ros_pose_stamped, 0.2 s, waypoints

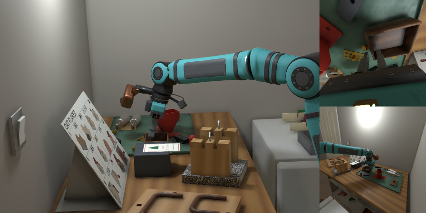R 685 -452 48, 27 1 -96, -3 100 0, 22. Base. Camera 557 1390 616, 5 -97 -25, -100 -4 -5
pose: {position: {x: 0.6853, y: -0.4523, z: 0.0478}, orientation: {x: -0.017, y: 0.990, z: 0.002, w: 0.138}}
gripper: {position: 0.0218}
base: {forward: 0.0000, left: 0.0000, turn_left: 0.000}

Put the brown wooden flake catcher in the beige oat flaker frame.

pose: {position: {x: 0.6858, y: -0.4524, z: 0.0483}, orientation: {x: -0.016, y: 0.990, z: 0.002, w: 0.139}}
gripper: {position: 0.0000}
